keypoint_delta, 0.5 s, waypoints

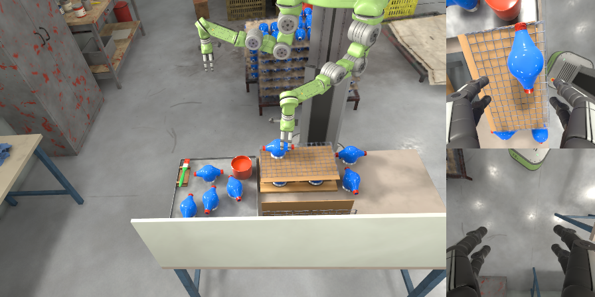R -216 1055 1737, 0 100 0, 1 0 -100, 111, tips 19 -64 146, 18 64 147, -18 64 147, -18 -64 147. L 186 1158 1110, -2 100 -2, 22 3 98, 108, tips 18 63 146, 18 -61 147, -18 -61 147, -18 61 147. Base. Camera 1396, -9 73 68, 99 12 0

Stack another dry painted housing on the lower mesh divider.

R501500500499499505499499496t500499500i500501500m500500500r500501500 L663496440555509455419489522t500502500i500497500m500497500r500502500 B500500500
